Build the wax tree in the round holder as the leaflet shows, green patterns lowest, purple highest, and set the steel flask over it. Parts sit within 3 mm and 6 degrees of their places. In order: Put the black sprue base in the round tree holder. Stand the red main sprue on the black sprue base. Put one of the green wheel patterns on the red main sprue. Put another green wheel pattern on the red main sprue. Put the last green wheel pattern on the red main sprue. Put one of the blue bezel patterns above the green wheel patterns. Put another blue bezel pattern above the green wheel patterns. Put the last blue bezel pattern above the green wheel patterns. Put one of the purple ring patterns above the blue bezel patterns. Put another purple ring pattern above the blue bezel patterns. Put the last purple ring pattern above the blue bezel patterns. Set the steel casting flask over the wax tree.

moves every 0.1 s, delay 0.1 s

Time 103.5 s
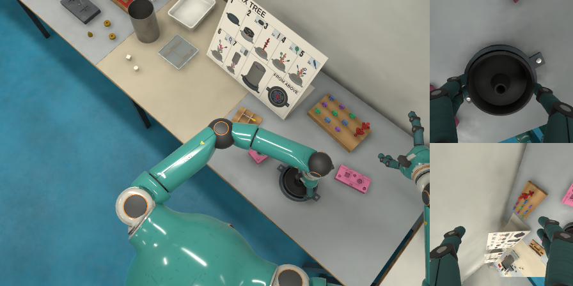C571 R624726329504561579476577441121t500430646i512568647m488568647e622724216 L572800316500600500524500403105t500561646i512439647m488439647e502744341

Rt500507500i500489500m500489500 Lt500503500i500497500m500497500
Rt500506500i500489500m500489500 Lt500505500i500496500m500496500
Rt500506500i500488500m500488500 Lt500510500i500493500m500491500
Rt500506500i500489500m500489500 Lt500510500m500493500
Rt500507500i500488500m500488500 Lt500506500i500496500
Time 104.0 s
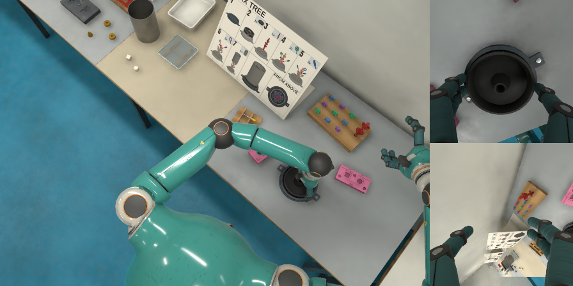C571 R624726329504561579476577441091t500443646i512551647m488551647e622724216 L572800316500600500524500403118t500567646i512433647m488432647e502744341

Rt500508500i500488500m500488500
Rt500509500i500488500m500488500
Rt500509500i500488500m500488500
Rt500509500i500488500m500488500
Rt500509500i500488500m500488500
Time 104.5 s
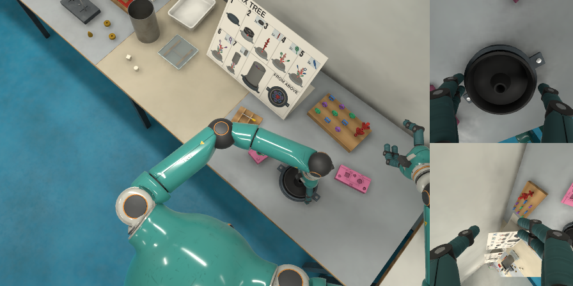C571 R624726329504561579476577441062t500455646i512534647m488534647e622724216 L572800316500600500524500403126t500573646i512429647m488428647e502744341

Rt500511500i500495500m500495500
Rt500512500i500494500m500494500
Rt500512500
Rt500503500i500498500m500498500
Rt500508498i500492498m500492498
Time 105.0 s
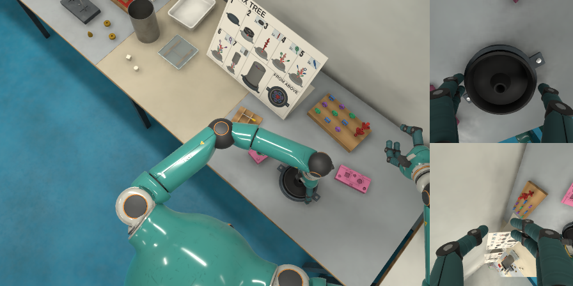C571 R624726329503561579476577441038t500469646i512523647m488523647e622724216 L572800316500600500524500403126t500573646i512429647m488428647e502744340

Rt500505500i500499500m500499500
Rt500509497i500494498m500494498
Rt500516495i500490497m500490497
Rt500500501i500502501m500502501
Rt500496502
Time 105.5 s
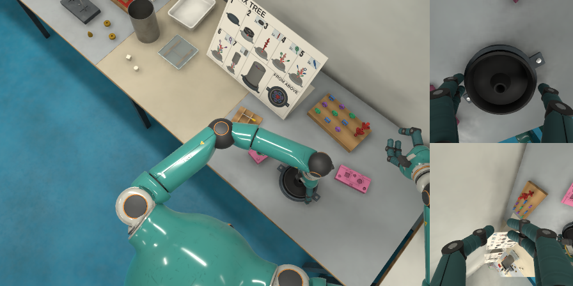C571 R624726329503561579476577441017t500482643i512516645m488516645e622724216 L572800316500600500524500403126t500573646i512429647m488428647e502744340

L500498500
L500487500
Ri500502500m500502500 L499476501
L497469502500498498500
R499501501500500498500 L492467506500496496500
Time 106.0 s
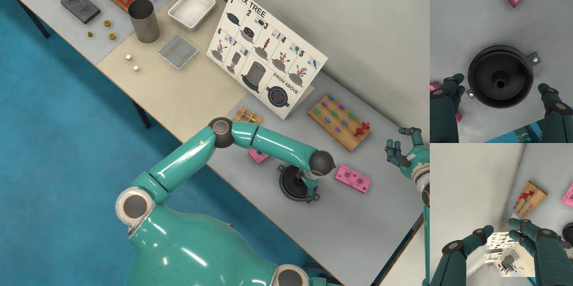C571 R624726329503561579476577441025t500478645i512520647m488520647e622724216 L572795316501600500524500403126t500573646i512429647m488428647e502741341

R498506503499499491500 L479468517500491491500
R495513507498499482500 L466472528499487486500
R490525515495498470500 L457476536498486484500
R486536521492497462500 L453480538497486485500
R485545525489497458500 L451483540496486486500
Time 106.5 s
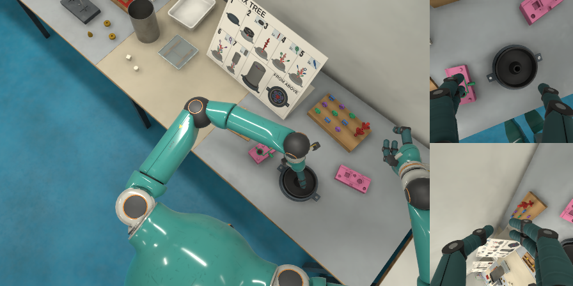C571 R623730331514561578492579439026t500478645i512521647m488521647e623725220 L562780325517599501538495408126t500573646i512429647m488428647e481735357

R484548526486498457500 L451484540495487486500
R484549528482499458500 L451485540495487486500
R486547529480500460500e492525572 L451486541495487486500
R492544528479501464500e487520564 L451486541494488486500
R499538525481502469500 L450486541493489486500
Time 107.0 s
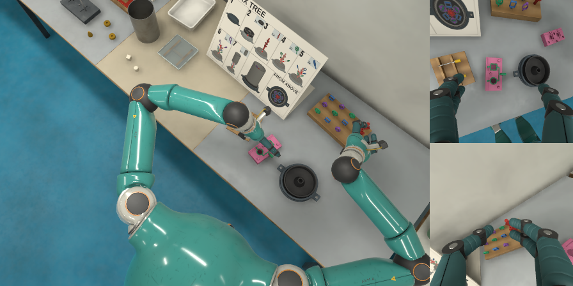C571 R615756346559552562549538422026t500478645i512521647m488521647e624738250 L534770348545589502557473422126t500573646i512429647m488428647e439739367

R508529521485502478500 L450487540492489486500
R514521516490502487500 L452488539492489486500
R515512511495501494500 L457488536492489486500
R511507507 L462489532492490487500
L468491526493492488500
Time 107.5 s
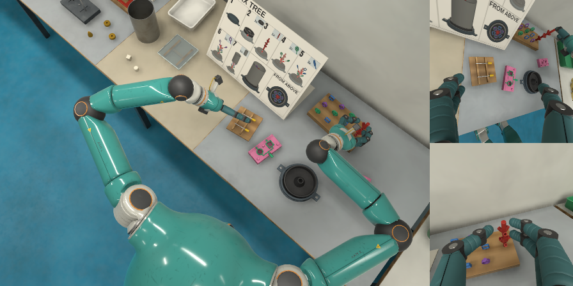C571 R619770356577541549554500416026t500478645i512521647m488521647e618745267 L509763369567575502561448440126t500573646i512429647m488428647e399739356

L476493520494494490500
R500500500 L484495513494495492500
L490497508496496494500
L495499504498498497500
hold
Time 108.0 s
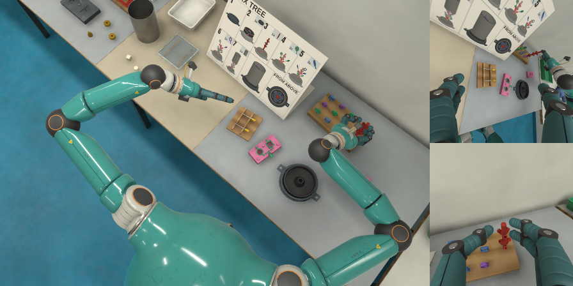C571 R621771357577541549554500416026t500478645i512521647m488521647e618745267 L497759379578562503556432454126t500573646i512429647m488428647e385734344

hold
R501502500i500499500m500499500
R503508499500501500500t500502499i500497499m500497499
R505514499t500511496i500490497m500490497
R509515503500501500500t500502499i500497499m500497499
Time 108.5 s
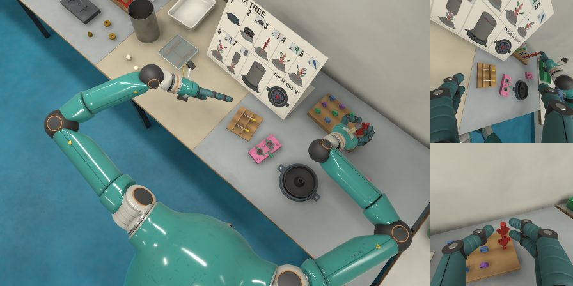C571 R621771356577541549554500416026t500478645i512521647m488521647e618745266 L497759379579562503556431454126t500573646i512429647m488428647e385734344

R512512506t500511496i500491497m500491497
R511508506t500497503i500502502m500502502
R508504504t500503500i500497500m500497500
Rt500494503i500504502m500504502
Rt500497501i500503501m500503501
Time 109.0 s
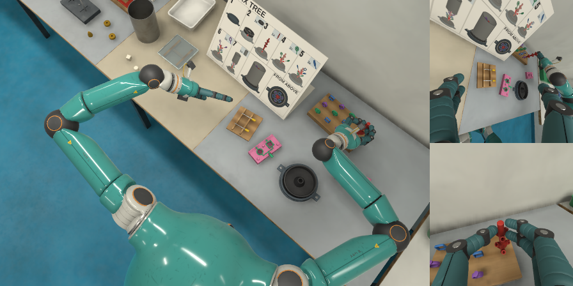C571 R626777358578541548553500415013t500484644i512515646m488515646e618748266 L497759379578562503556431454126t500573646i512429647m488428647e385734344

R500500500
hold
Rt500503500i500496500m500496500
Rt500504500i500495500m500495500
Ri500495500m500495500
